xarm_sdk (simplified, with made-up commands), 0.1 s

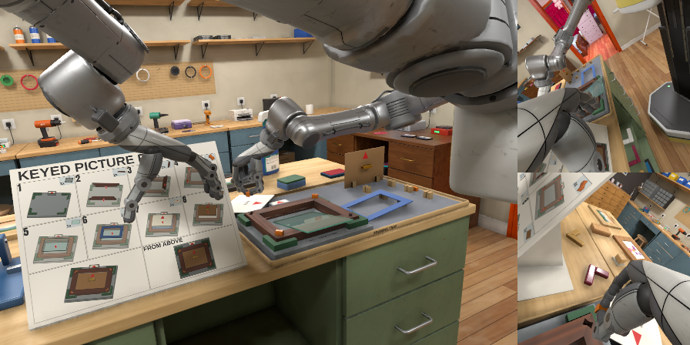R 646 57 964, -3 4 -100, 90 44 -1, 0, tips 18 42 122, 19 61 124, 7 49 68, -11 46 60. L 447 367 1067, 0 0 -100, 5 100 0, 104, tips 7 24 126, 25 -126 126, 7 -127 126, -12 -127 123. Base. Camera -61 605 1266, 74 -61 -26, -65 -76 -7
right.set_servo_cartesian([646.3, 56.7, 964.0, -179.7, -3.0, 115.9])
right.set_gripper_position(0)
right.move_thumb(18.2, 41.9, 122.4)
right.move_index(19.4, 61.1, 124.0)
right.move_middle(7.0, 48.7, 67.6)
right.move_ring(-10.7, 46.3, 60.4)
left.set_servo_cartesian([446.6, 366.5, 1067.4, 179.9, -0.1, 177.1])
left.set_gripper_position(850)
left.move_thumb(7.1, 23.9, 126.2)
left.move_index(24.9, -126.4, 126.4)
left.move_middle(6.8, -127.0, 126.4)
left.move_ring(-11.5, -127.2, 122.5)
base.move(0.0, 0.0, 0.0)

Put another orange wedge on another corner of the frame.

right.set_servo_cartesian([646.7, 55.5, 926.9, -180.0, -3.1, 116.0])
right.set_gripper_position(1)
right.move_thumb(19.0, 48.5, 119.5)
right.move_index(20.9, 53.8, 120.5)
right.move_middle(7.1, 47.9, 68.2)
right.move_ring(-10.7, 46.4, 60.3)
left.set_servo_cartesian([446.7, 365.2, 1067.9, 179.9, -0.1, 177.1])
left.set_gripper_position(847)
left.move_thumb(7.1, 24.8, 126.2)
left.move_index(25.4, -126.5, 125.6)
left.move_middle(6.8, -126.9, 126.4)
left.move_ring(-11.4, -128.0, 122.3)
base.move(0.0, 0.1, 0.0)
